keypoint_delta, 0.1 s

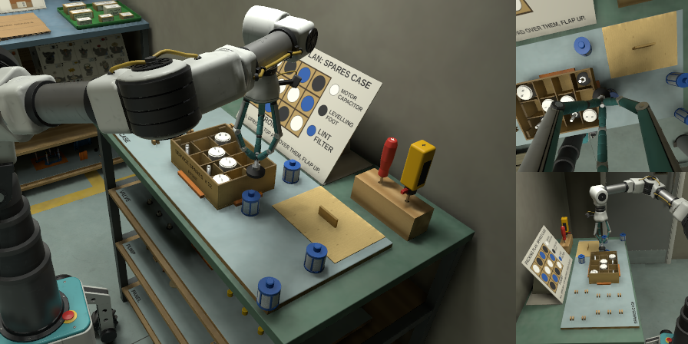R 38 610 941, 0 100 -1, -11 -1 -99, 4, tips 0 -8 199, 8 4 200, -6 5 199. Base. Camera 764, 4 57 82, 100 -7 0

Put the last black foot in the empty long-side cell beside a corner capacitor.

R480496561495501506499501497t500513495i481490492m518490492 B500500500
